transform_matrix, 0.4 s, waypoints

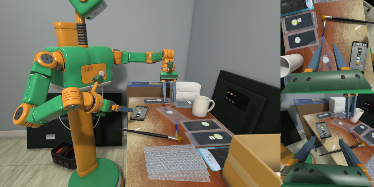R 330 -9 112, -11 88 -46, 99 14 4, 80. L 429 214 107, 33 -31 -89, -74 -67 -4, 35. Camera 743 -364 375, -62 71 -35, 75 66 2
right matrix: -0.094 0.990 -0.105 0.330 0.454 0.137 0.881 -0.009 0.886 0.035 -0.462 0.112; gripper: 0.080
left matrix: 0.584 -0.742 0.327 0.429 -0.677 -0.669 -0.308 0.214 0.448 -0.041 -0.893 0.107; gripper: 0.035

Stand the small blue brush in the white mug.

right matrix: -0.256 0.883 -0.394 0.331 0.505 0.470 0.724 0.086 0.824 -0.014 -0.566 0.053
left matrix: 0.455 -0.866 0.206 0.505 -0.791 -0.499 -0.355 0.167 0.410 -0.001 -0.912 0.062; gripper: 0.024
